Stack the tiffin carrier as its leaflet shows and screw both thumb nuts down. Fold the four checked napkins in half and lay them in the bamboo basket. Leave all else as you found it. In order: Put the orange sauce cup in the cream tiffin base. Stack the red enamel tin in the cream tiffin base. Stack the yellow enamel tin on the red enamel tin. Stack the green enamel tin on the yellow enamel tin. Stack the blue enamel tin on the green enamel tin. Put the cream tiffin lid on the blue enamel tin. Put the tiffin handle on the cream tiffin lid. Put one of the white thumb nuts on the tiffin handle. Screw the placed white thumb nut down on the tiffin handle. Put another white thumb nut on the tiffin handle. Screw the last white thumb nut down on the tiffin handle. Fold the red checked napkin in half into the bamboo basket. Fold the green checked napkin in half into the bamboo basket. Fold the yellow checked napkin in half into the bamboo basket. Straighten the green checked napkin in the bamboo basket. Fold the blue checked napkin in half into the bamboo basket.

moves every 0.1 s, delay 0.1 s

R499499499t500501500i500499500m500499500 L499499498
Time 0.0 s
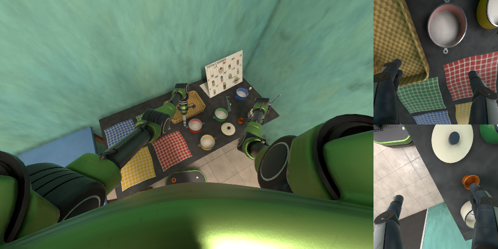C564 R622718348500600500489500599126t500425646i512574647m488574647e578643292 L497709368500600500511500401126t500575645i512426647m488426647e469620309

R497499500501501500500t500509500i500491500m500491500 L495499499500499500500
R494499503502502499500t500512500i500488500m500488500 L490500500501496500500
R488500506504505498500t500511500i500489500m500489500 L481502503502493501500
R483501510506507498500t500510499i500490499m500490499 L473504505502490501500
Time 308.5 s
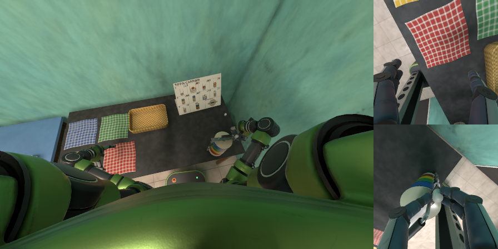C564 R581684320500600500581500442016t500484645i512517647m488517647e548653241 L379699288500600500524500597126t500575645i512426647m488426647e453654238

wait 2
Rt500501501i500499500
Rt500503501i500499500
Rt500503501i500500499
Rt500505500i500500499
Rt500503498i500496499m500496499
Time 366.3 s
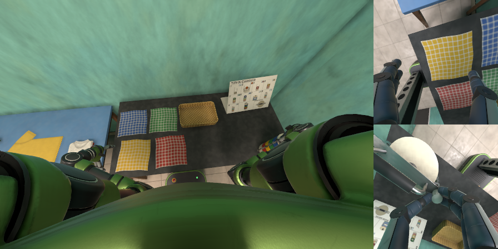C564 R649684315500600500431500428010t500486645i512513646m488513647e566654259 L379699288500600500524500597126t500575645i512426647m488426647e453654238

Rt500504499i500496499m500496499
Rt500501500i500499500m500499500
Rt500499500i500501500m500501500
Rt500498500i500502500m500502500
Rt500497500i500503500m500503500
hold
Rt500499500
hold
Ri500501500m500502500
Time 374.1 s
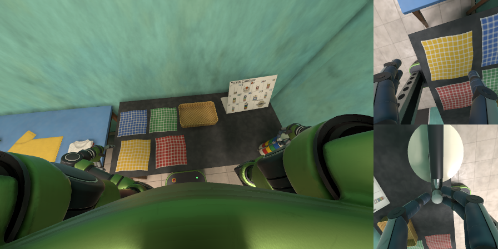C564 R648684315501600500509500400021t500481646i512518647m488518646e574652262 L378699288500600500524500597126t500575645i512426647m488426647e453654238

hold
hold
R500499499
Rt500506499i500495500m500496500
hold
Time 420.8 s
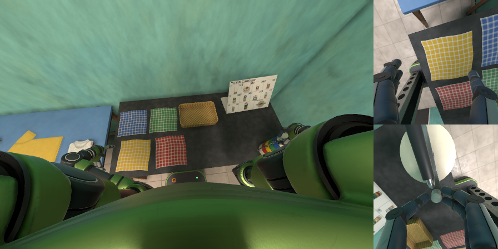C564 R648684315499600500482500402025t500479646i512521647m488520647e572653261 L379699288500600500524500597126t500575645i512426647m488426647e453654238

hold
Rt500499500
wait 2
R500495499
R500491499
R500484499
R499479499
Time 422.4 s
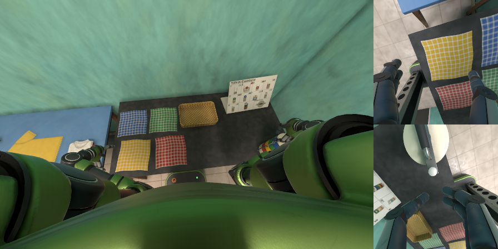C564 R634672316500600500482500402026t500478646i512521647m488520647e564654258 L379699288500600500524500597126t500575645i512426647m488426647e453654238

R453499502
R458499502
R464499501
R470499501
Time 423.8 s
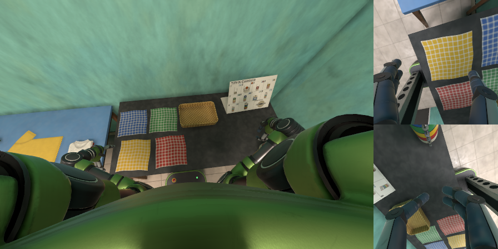C564 R610672318500600500482500402029t500477646i512522647m488522647e551654248 L379699288500600500524500597126t500575645i512426647m488426647e453654238

Rt500455500i500544500m500541501
Rt500464497i500535497m500538496
Rt500476495i500526495m500524495
Rt500489497
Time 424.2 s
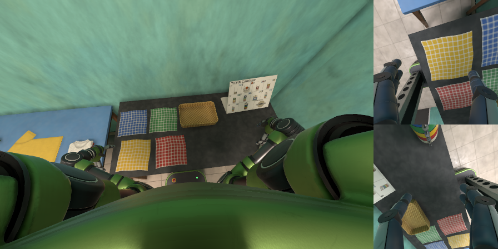C564 R610672318500600500482500402117t500432648i512565649m488567649e551654248 L379699288500600500524500597126t500575645i512426647m488426647e453654238

Ri500506498
hold
R501500499500498499500t500509500i500492500m500492500 L500500500500502501500t500491500i500509500m500509500
R501501500499494496500t500512500i500488500m500488500 L499501502500505503500t500488500i500512500m500512500
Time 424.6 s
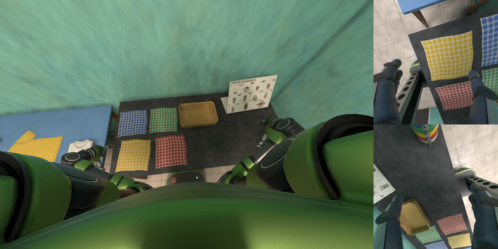C564 R610672318500600500482500402126t500427646i512572647m488572647e551654248 L379699288500600500524500597126t500573646i512428647m488428647e453654238

R502503501498489492500i500489500m500489500 L499502506500509507500t500489500i500511500m500511500
R503504503497484488500t500510499i500490499m500490499 L499503509500514510500t500489500i500511500m500511500
R504505506495479485500t500510499i500489499m500490499 L499504513499519514500t500489500i500511500m500511500
R504506509494473481500t500511500i500489500m500489500 L499504517499525517500t500489500i500511500m500511500
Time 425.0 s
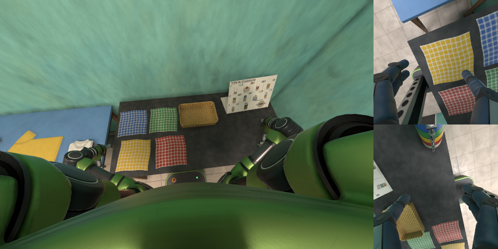C564 R612673319512599497498498400097t500442646i512556646m488556647e551654247 L378700291490599500537504593097t500558646i512444647m488444647e454654238

R504506512494469478500t500512500i500488500m500488500 L499503521499529520500t500489500i500511500m500511500
R503504514494466476500t500512500i500487500m500488500 L500502524500531521500t500489500i500511500m500511500
R502502516494465476500t500512500i500488500m500488500 L502501526500532521500t500489500i500511500m500511500
R501500519494465476500t500512500i500488500m500488500 L504500527501533521500t500489500i500511500m500511500
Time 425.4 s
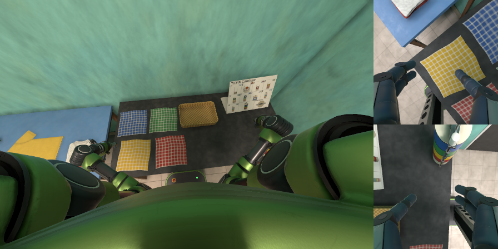C564 R613674324537593499532486406069t500456646i512541646m488542647e550654245 L377701299469595506564516575070t500544646i512457647m488457647e455654235

R498499521494464476500t500512500i500489500m500488500 L507499528501533520500t500489500i500512500m500512500
R496498523494464476500t500503500i500497500m500497500 L510498528501534520500t500497499i500503499m500503499
R493497524495464476500t500510498i500492499m500493499 L513497529500534520500t500489498i500509499m500509499
R490496526495464476500t500503500i500498500m500498500 L515496530501534520500t500498500i500502500m500502500
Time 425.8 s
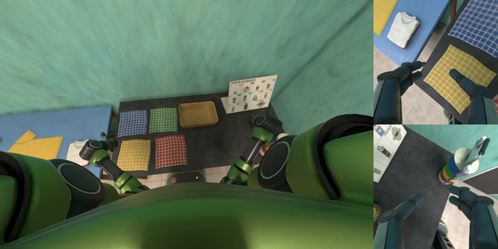C564 R613674332559580513560467427050t500466645i512533646m488533646e550654242 L379701309453585522582533547051t500535645i512466646m488466646e457654233

R486495527495463476500t500509498i500493499m500493499 L518496530501535519500t500489498i500509499m500509499
R482495528495463476500t500499500i500500501m500500501 L521495530501535519500t500500501i500500501m500500501
R479495528495462476500 L524495529501536519500i500500501m500500501
R475495528496462476500t500497501m500501500 L527495529501536519500i500498500m500498500
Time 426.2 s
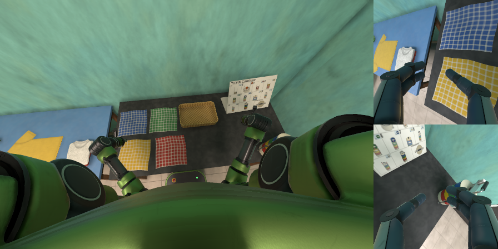C564 R608672342569563536572445458043t500470645i512530647m488530647e550653238 L386699320448574542584552514042t500530645i512470647m488470647e457653229

R471495527496462476500i500501500 L530495527501536518500t500502500
R467496526496462477500 L534496526501536518500
R463497525496462477500 L536496524501537518500
R459497523496462477500 L539496522501537518500
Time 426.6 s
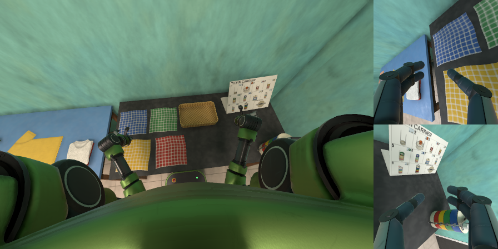C564 R598670351562547562565425492045t500469645i512530647m488530646e551653235 L396698329455563563570569482045t500532645i512470646m488470646e457653226

R456499521496461476500 L541497520500538518500
R453500518496461476500 L543498517500538518500
R450502514496461476500 L545499514500538517500
R448503511497461477500 L547499511501538517500
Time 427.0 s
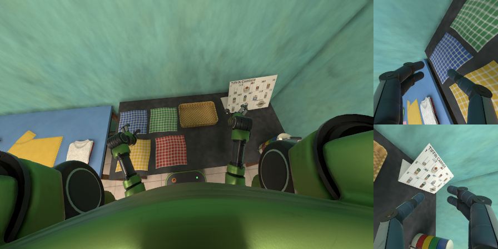C564 R582670359541536583540410519045t500469645i512531647m488530646e553652232 L410697336474556579541580457045t500532645i512470646m488470646e456652222

R447505507497460477500 L548500508501538517500
R445508504497460477500 L549501505501538517500
R445510499497460476500 L549503501500539517500
R444511495497460476500 L549504497500539517500
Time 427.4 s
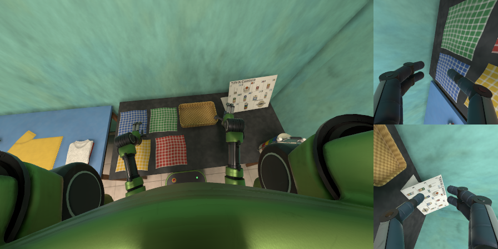C564 R563672361510533594503405532045t500469645i512531647m488530646e556651229 L427697339499552585504585448045t500532645i512470646m488470646e454652219

R445513491497460476500 L549506494500539517500
R445515487497460476500 L548507491500539517500
R447517482497459476500 L546508487500539518500
R449519478498459476500 L544509483500539518500
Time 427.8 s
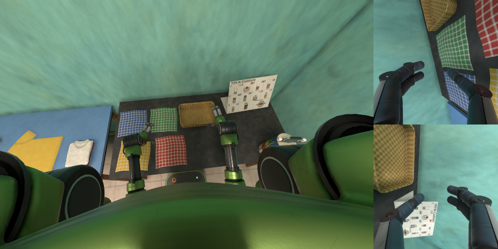C564 R545677358477537590463411528045t500469645i512531647m488530646e559651227 L443699337525555579465582454045t500532645i512470646m488470646e452651216

R453520474498459476500 L542509481500540517500
R456522471498460476500 L540510478499540517500
R461521470498462477500 L535510477499537517500
R468520471498466480500 L530510478499533515500
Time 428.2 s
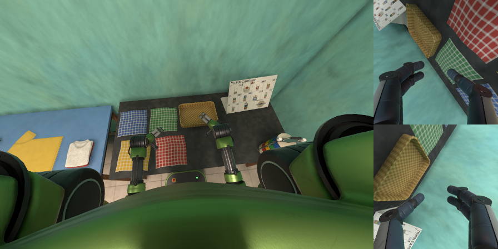C564 R529684349452549572433426505045t500469645i512531647m488530646e563650225 L457703330545563563433571477045t500532645i512470646m488470646e448650213

R475517475499471483500 L523508481500527512500
R482513480499478487500 L516507484500521509500
R489509486500485491500 L510504489500515506500
R494505491
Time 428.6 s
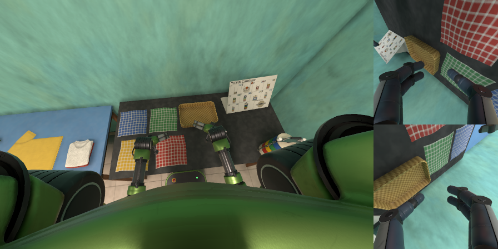C564 R522689341443559557422439486045t500469645i512531647m488530646e565650225 L463705324553569549422562496045t500532645i512470646m488470646e446650211

R498502496500496498500
L501500499500501501500
hold
hold
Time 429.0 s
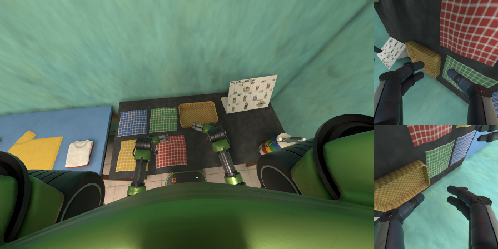C564 R521690340442560555422440483045t500469645i512531647m488530646e566649224 L464706324553570548421561499045t500532645i512470646m488470646e446650211

hold
B501501500
B506507500
B515519501
R497500501 B524531502
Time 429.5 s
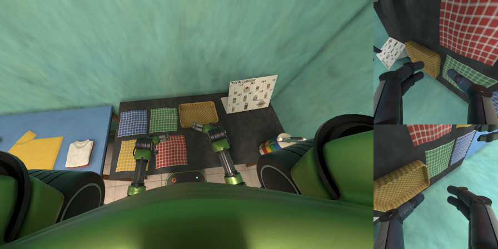C564 R520690341442560555422440483045t500469645i512531647m488530646e562649227 L463705324553570548420560499045t500532645i512470646m488470646e442650214

B530538503
B531540503
B528536502
B522527501
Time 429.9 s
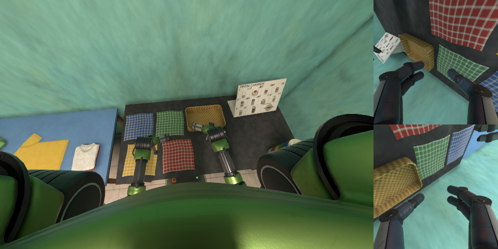C564 R521690340442560555422440483045t500469645i512531647m488530646e565649225 L464706323553570548421561499045t500532645i512470646m488470646e445650212

B512514501
hold
hold
hold
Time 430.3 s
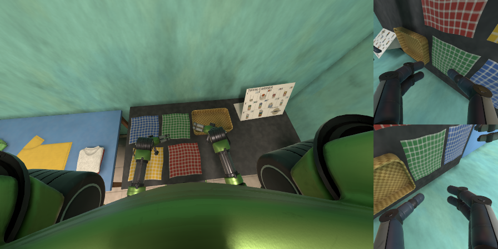C564 R523690339442560555422440483045t500469645i512531647m488530646e567649222 L466706323553570547421561499045t500532645i512470646m488470646e447649209

hold
hold
hold
hold
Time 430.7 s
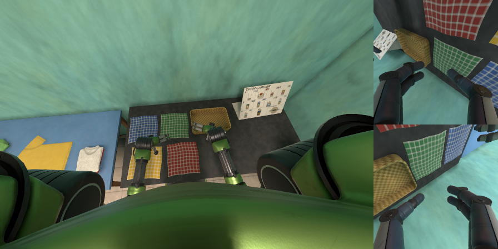C564 R521690340442560555422440483045t500469645i512531647m488530646e565649225 L464706324553570548420561499045t500532645i512470646m488470646e445650212

hold
hold
hold
hold
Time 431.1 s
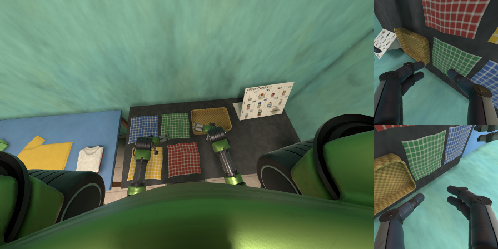C564 R521690340442560555422440483045t500469645i512531647m488530646e566649224 L464706324553570548421561499045t500532645i512470646m488470646e446650211

hold
hold
R499501500 L499501500
R500505499e500506500 L500505499e500506500
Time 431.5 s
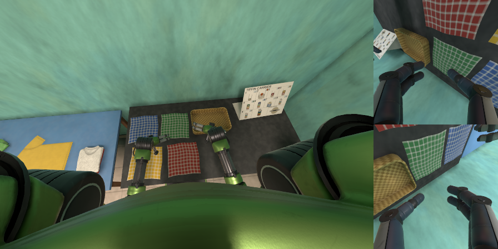C564 R521690340442560555422440483045t500469645i512531647m488530646e566649224 L464706324553570548421561499045t500532645i512470646m488470646e446650211

R501513499e500514500 L501513499e500514500
R501523499e500522500 L501523499e500522500
R500530499e500526500 L500530499e500526500
R500532500e500527500 L500532500e500528501
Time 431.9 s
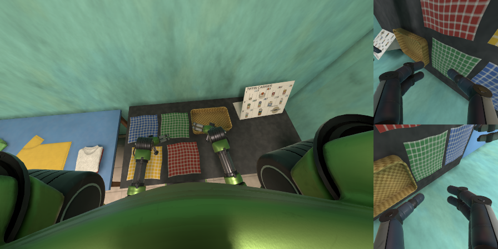C564 R521690340442560555422440483045t500469645i512531647m488530646e566651224 L464706324553570548421561499045t500532645i512470646m488470646e446651211

R499530500e500527500 L500530500e500528500
R500525500e500527500 L500525500e500527500
R500517499e500524500 L500517500e500524499
L500509499
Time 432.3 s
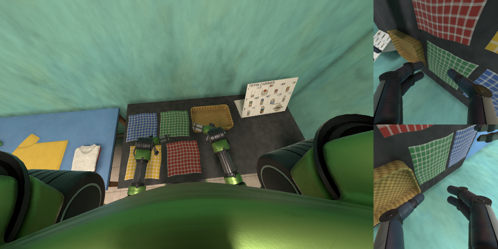C564 R521691340442560555422440483045t500469645i512531647m488530646e566650224 L464707324553570548421561499045t500532645i512470646m488470646e446651211

hold
L500501499
hold
hold
hold
